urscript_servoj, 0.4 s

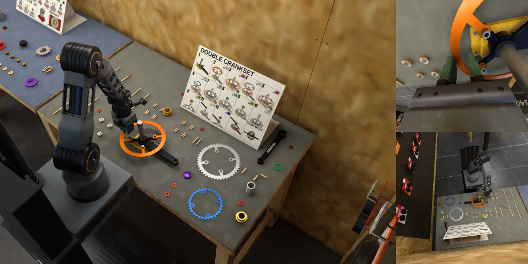R joints -19 26 134 0 20 22, 364 105 61, 1 0 -100, -4 -100 0, 27. Torso joints 584. Base. Camera -281 -723 1273, 51 36 -78, 58 -82 0
servoj([-0.3332, 0.4564, 2.3331, -0.0054, 0.3442, 0.3814])
rq_move(182)
set_torso([0.584])
set_base([0.000, 0.000, 0.0000])

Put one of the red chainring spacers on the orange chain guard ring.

servoj([-0.3756, 0.2158, 2.4989, -0.0100, 0.4272, 0.4178])
rq_move(178)
set_base([0.000, 0.000, -0.0003])
